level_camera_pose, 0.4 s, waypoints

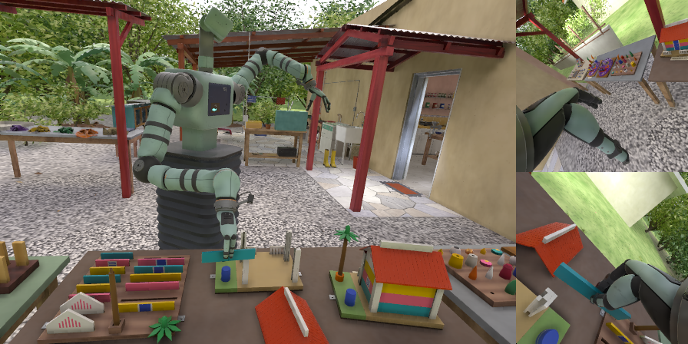R -54 425 652, 0 100 0, 13 0 -99, 2, tips 12 30 105, 17 44 106, 3 47 105. L 305 49 1384, 0 100 0, -93 0 38, 81, tips 13 10 103, 18 -89 104, 3 -90 105. Base. Camera 1280, 2 27 96, 100 -6 0
R487606413500600500513500401002t500500500i500500500m500500500 L576512596500600500407500538081t500500500i500500500m500500500 B500500500

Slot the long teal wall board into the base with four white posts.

R516599427500600500513500401000t503513496i499494497m500498499
